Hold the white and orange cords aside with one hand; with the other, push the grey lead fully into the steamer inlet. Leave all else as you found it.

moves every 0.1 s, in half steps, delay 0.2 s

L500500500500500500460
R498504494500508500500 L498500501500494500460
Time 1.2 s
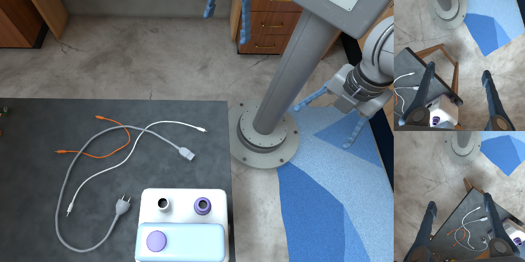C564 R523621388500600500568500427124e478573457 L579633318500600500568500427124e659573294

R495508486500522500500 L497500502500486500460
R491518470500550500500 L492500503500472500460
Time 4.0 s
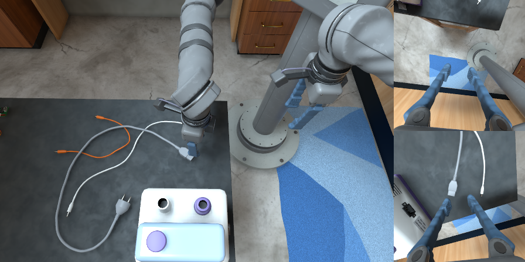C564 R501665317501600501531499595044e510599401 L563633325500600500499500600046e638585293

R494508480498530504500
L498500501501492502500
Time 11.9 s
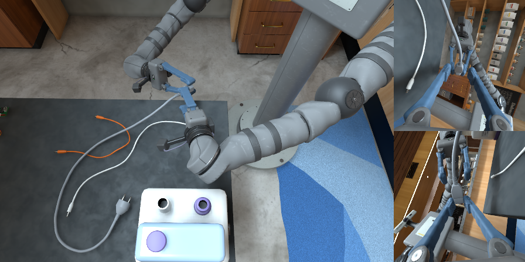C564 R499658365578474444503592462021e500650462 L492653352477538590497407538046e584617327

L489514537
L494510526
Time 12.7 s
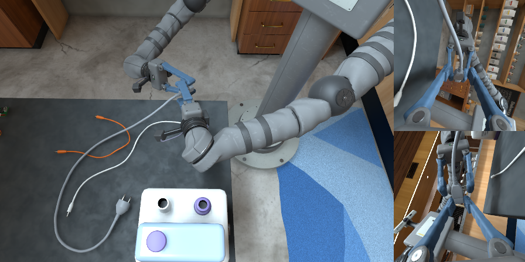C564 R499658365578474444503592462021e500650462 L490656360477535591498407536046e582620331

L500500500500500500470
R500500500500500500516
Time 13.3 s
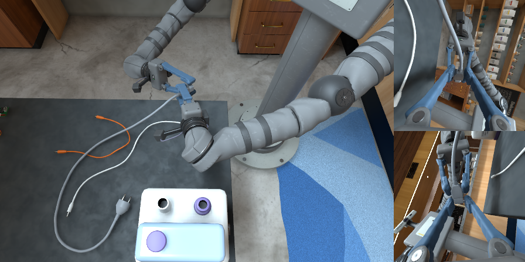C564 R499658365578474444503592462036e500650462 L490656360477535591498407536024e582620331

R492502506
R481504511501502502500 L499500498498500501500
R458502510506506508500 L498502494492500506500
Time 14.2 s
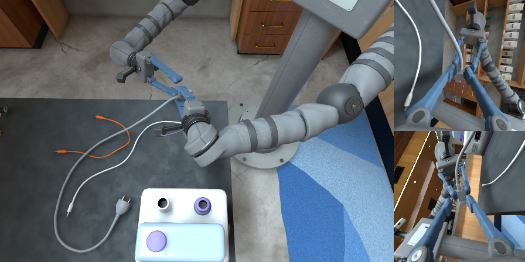C564 R486656363574494433483595473038e495645465 L489657357472547584513416552024e587622327

R416484422538538561500 L486512459430512553500
R421492421539536560500 L488512458427516549500
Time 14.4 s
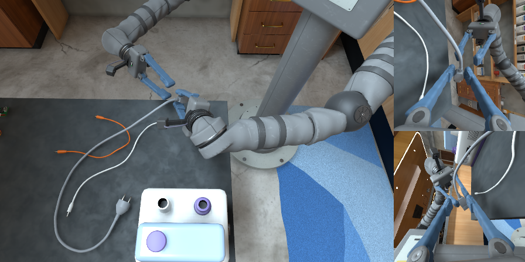C564 R479654357567512427467593485045e492641467 L488658355465556575526429565024e592625323

R423496420541536562500 L488512458424518545500
R424504419542534561500 L488512458422518542500
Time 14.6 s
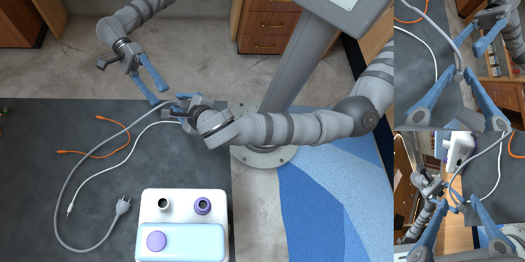C564 R473653351556530423451587498060e490637467 L487659351458564565537447576024e596627320

R427512416542534561500 L488512455421520538500
R429518415543532562500 L488514455418522530500
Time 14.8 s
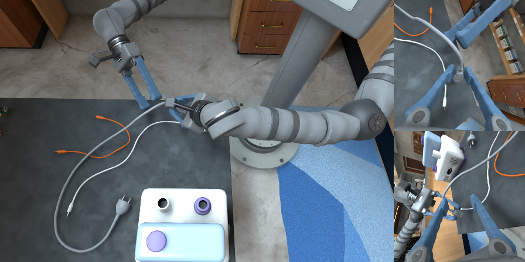C564 R467653345543547423438578513060e487632465 L486660348453571553546469583024e599626317

R432522416545532561500 L488514455417524524500
R432522416545530561500 L488514455416526519500e501468484
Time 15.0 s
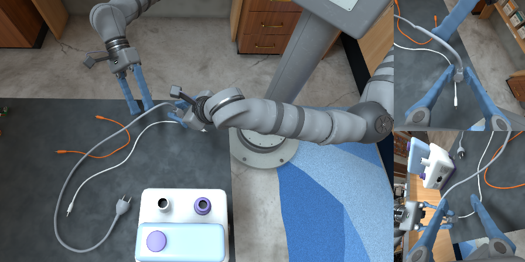C564 R462654339528561426429565527060e485626460 L485661345448575540553492585024e601625315

R435526416547530560500 L488512455414528516500e496468488
R440530417545528559500 L490514454415528510500
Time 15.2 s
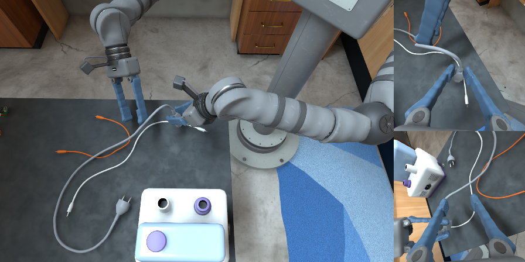C564 R456656332512573433422549539060e483621453 L484663341445579526558514580024e602623313

R446530423543526555500 L490514454413528504500
R461526440535522544500 L490514451414526499500e469438497
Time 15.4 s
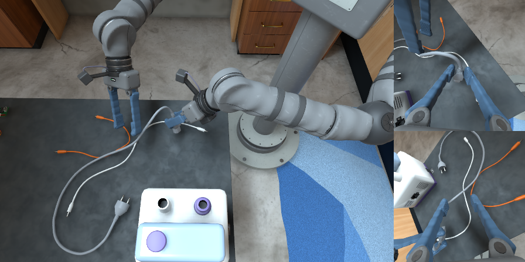C564 R451658326495581442419531550060e484615444 L483664337443581512562534570024e602620312

R472516459524516532500 L490514454415526493500e457412501
L490512454414526489500e444390510
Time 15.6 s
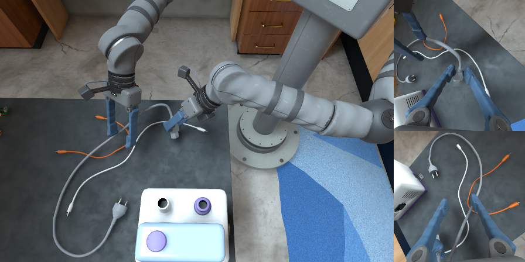C564 R447661319480586452420514558060e487610432 L483665334442581497567550555024e601617312

L490514454414524484500e431376526
L492514450416524478500e417372548
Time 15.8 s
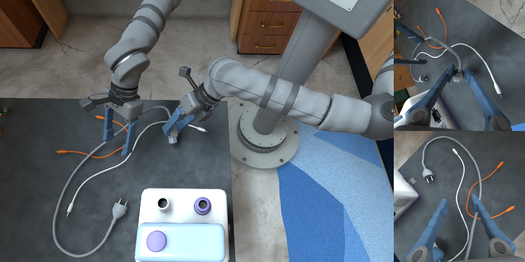C564 R445662316471587459422503562060e492606423 L482667330442580482571560538024e598612312

L492514447417520472500e410390570
L493512444418518467500
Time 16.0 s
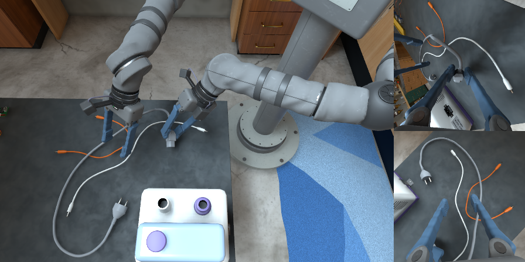C564 R444662316469586460422501563060e494605420 L481668327444576468575563518024e593603313

R500502500 L494510449422516464500
L493506459433512471500
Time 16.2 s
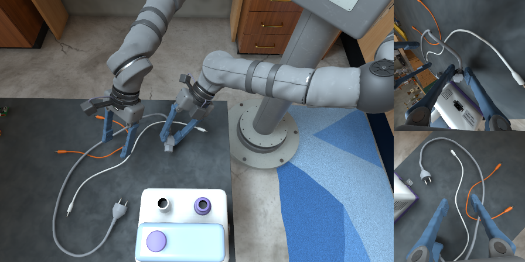C564 R444662316469586461422500563060e494605420 L480669323447571455580560500024e586593317

L494504470450510477500
L496504483468506486500
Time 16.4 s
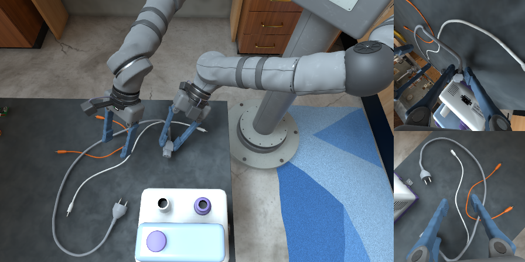C564 R444662316469586461422500563060e494605420 L480670319451565443585550484024e580589324

hold
hold
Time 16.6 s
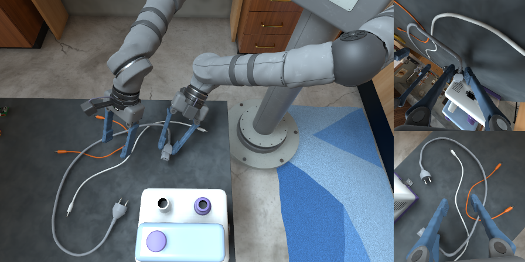C564 R444662316469586461422500563060e494606420 L479671317453560435587542476024e576588329

L502500499
hold
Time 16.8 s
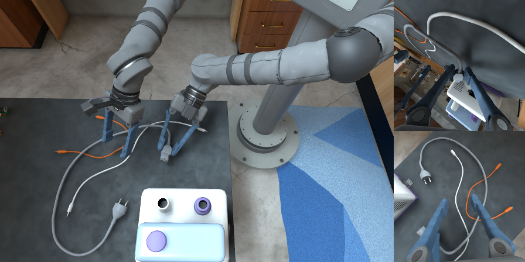C564 R444662316469586461422500563060e494606420 L479671316454558433588539473024e574588332

hold
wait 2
R499530503502502499503
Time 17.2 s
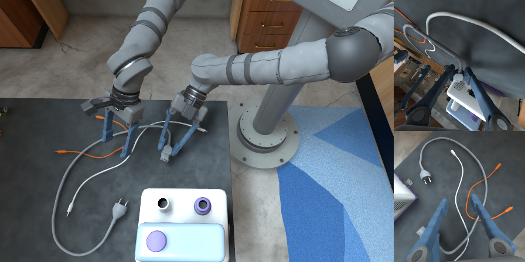C564 R444662316469586461422500563060e494606420 L479671316454558433588539473024e574588332

R500560507502506499500
R501580509
R500576507
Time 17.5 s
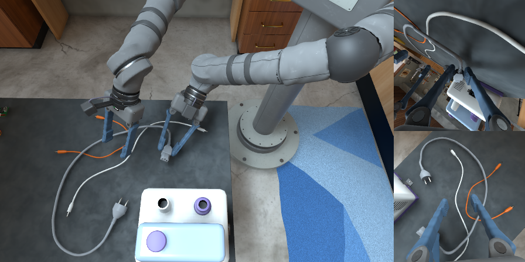C564 R444663316469586461422500563060e494606420 L479671316454558433588539473024e574588332

R499560506498504501500
R501542502
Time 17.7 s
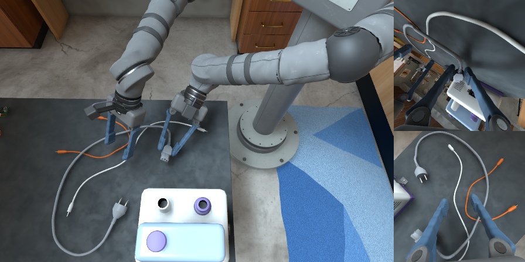C564 R444669316468587462424500564063e495609419 L479671316454558433588539473024e574588332

R501526502
R500512500500500500460
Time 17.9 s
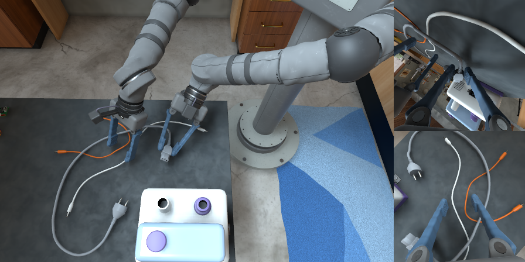C564 R444674317468587462424500565063e496611419 L479671316454558433588539473024e574588332

R500504500500500500460
R500504500500500500460
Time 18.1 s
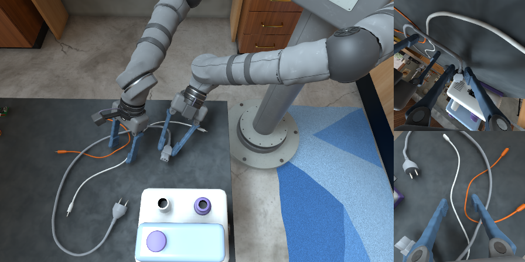C564 R444677317467587462425500566063e496613419 L479671316454558433588539473024e574588332

hold
R500504500500500500460
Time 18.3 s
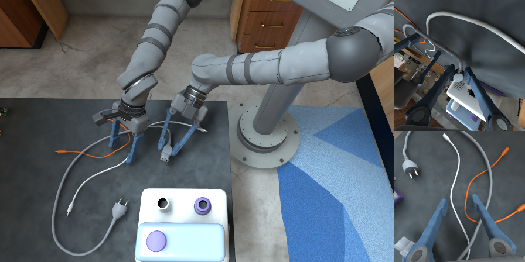C564 R444677317467587462425500566063e496613419 L479671316454558433588539473024e574588332

R500504500500500500462
hold
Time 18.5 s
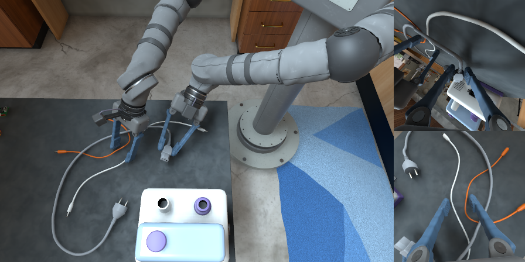C564 R444677317467587462425500566038e496613419 L479671316454558433588539473024e574588332

hold
R500500500
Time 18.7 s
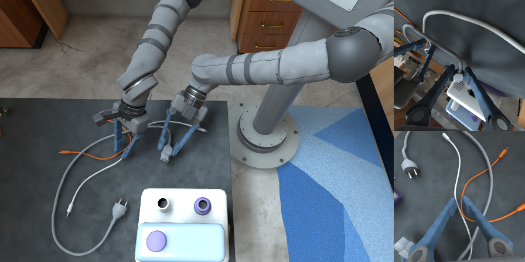C564 R444678317467587462425500566005e496613419 L479671316454558433588539473024e574588332

R494500502
R486500505
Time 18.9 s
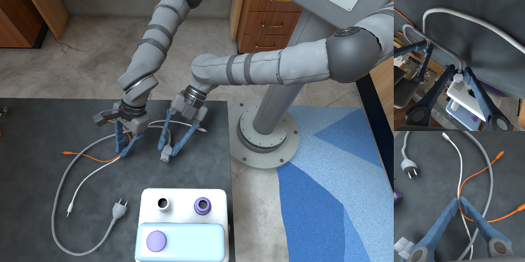C564 R444678317467587462425500566002e496613419 L479671316454558433588539473024e574588332

R472500509 L503500498502498499500
R462500512 L509498492504496492500
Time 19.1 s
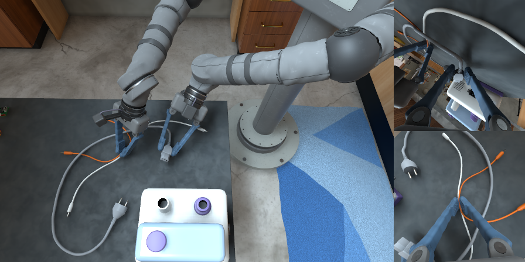C564 R444678317467587462425500566002e496613419 L479671316454558433588539473024e574588332

R464500511 L523494474514490478500
R474500508 L539490454523484462500
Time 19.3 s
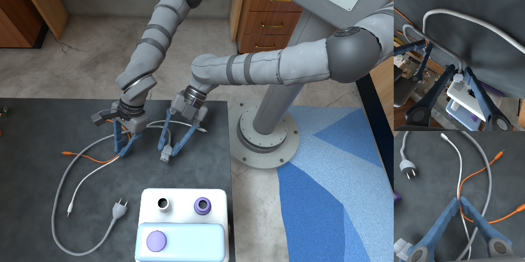C564 R443678318467587462425500566002e496613419 L479671316454558433588539473024e574588332

R486500505 L552486437533478450500
L557484431537478445500
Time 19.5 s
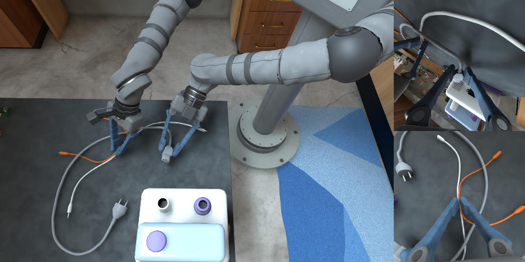C564 R440678319467587462425500566002e497612418 L480671315457561433590537476024e574587332

L555484432537478448500
L549484437532482456500
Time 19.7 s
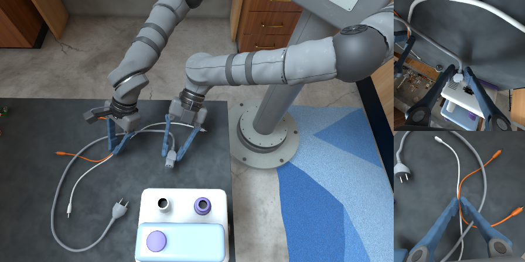C564 R438678319467587462425500566002e497612418 L484670310469570436595527483024e575585330

R498500501 L534490454523488470500
L519494475
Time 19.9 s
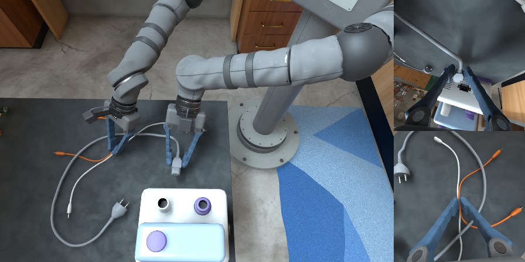C564 R438678319467587462425500566002e497612418 L488668304484580442599513491024e575584330

L508498490504498492500
hold
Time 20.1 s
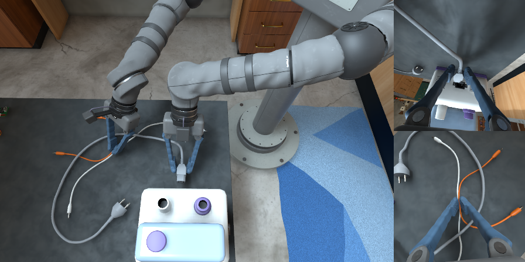C564 R438678319467587462425500566002e497612418 L492667300495586448600503496024e574585332

hold
hold
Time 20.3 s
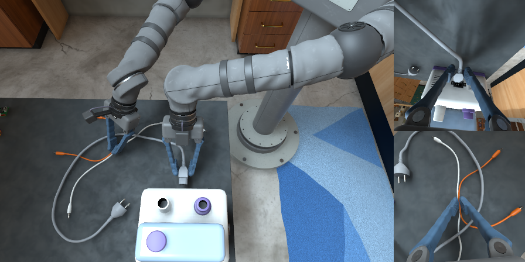C564 R438678319467587462425500566002e497612418 L493667298498587450600501497024e573586333

hold
hold
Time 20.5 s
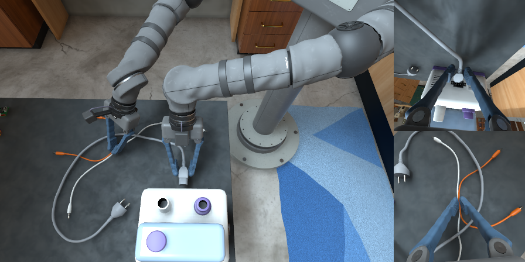C564 R438678319467587462425500566002e497612418 L493667298499587450600500497024e573586333

hold
hold
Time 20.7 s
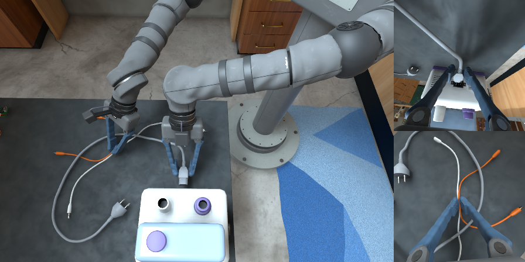C564 R438678319467587462425500566002e497612418 L493667298499587450600500497024e573586333

hold
hold
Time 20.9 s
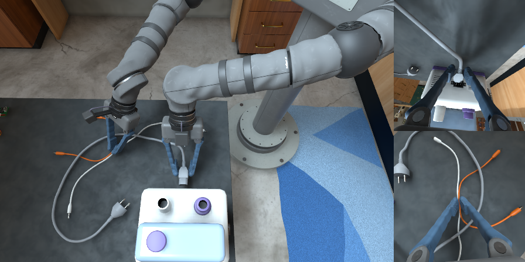C564 R438678319467587462425500566002e497612418 L493667298499587450600500497024e573586333

hold
hold
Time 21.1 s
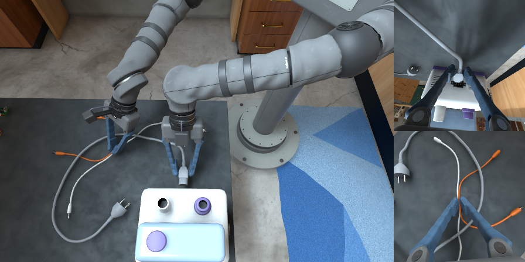C564 R438678319467587462425500566002e497612418 L493667298499587450600500497024e573586333

hold
hold
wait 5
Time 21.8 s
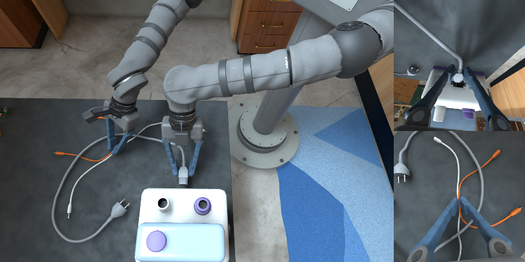C564 R438678319467587462425500566002e497612418 L493667298499587450600500497024e573586333

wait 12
L502500499
L506498491501502502500
L510496483503504501500
L510494476
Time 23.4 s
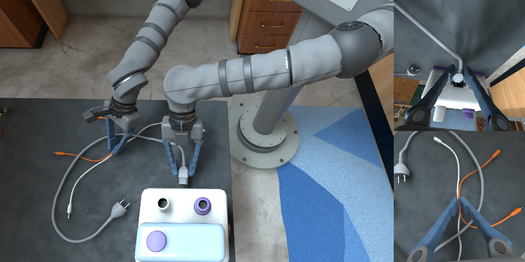C564 R438678319467587462425500566002e497612418 L493667298499587450600500497024e573586333

L509494474
L503496473503502501500
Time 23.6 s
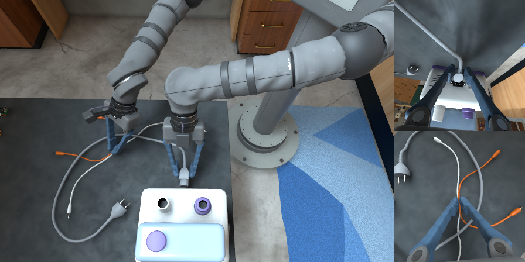C564 R438678319467587462425500566002e497612418 L493667297498587451600500496024e574585332

L502498474
L500500476
